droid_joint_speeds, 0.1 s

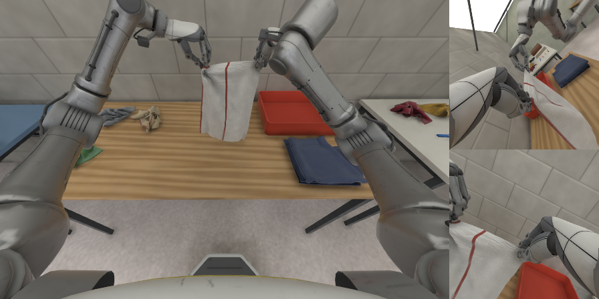R joints 61 37 -29 116 29 -91 59, 719 -120 424, 40 21 -89, 91 0 41, 0, tips 18 47 134, 26 55 136, 9 54 136, -11 51 132. L joints 68 39 -21 92 92 -76 -31, 720 74 423, 28 -33 -90, -5 93 -36, 0, tips 17 -39 135, 25 -54 136, 9 -55 137, -12 -51 131. Torso joints 727. Base. Head 0 49. Camera 135 0 623, 66 0 -75, 0 -100 0

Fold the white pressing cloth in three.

[0.16, -0.14, -0.13, -0.42, -0.07, 0.20, -0.10, 1.00, 0.000, 0.000, 0.000, 0.000, 0.000, 0.000, 0.000, 0.000, 0.000, 0.000, 0.000, 0.000, 0.05, -0.01, -0.04, -0.22, -0.18, 0.08, -0.34, 1.00, 0.000, 0.000, 0.000, 0.000, 0.000, 0.000, 0.000, 0.000, 0.000, 0.000, 0.000, 0.000, 0.000, 0.000, 0.000, 0.00, 0.00, 0.00]
